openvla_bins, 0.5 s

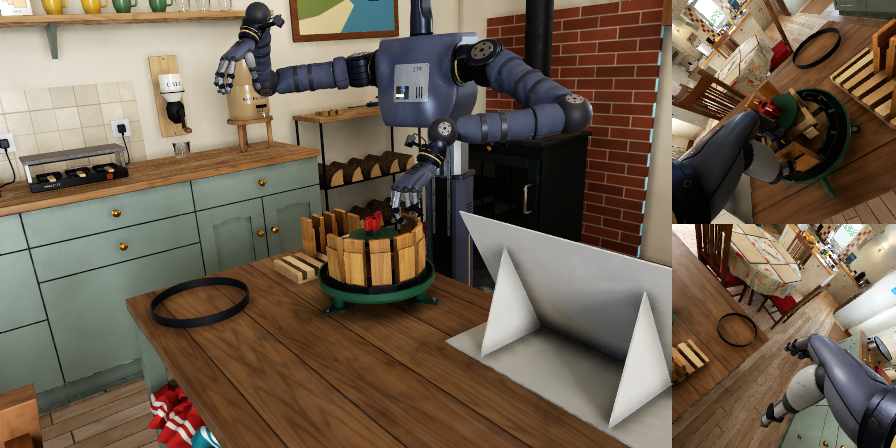R -266 -389 1501, 7 95 30, -64 28 -72, 96, tips 15 -12 123, 21 106 124, 4 106 125, -13 107 122, -28 104 102. L 175 -17 1287, 6 96 28, 84 -20 50, 21, tips 15 -29 124, 23 -64 126, 6 -65 126, -10 -41 60, -22 -40 55. Base. Camera 560, -7 -95 -30

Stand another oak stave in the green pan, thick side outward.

128 128 128 128 128 128 255 128 128 128 128 128 128 128 128 128 128 128 128 128 128 128 105 95 147 128 128 128 56 128 128 128 128 128 128 128 128 128 128 128 132 128 129 131 128 128 128
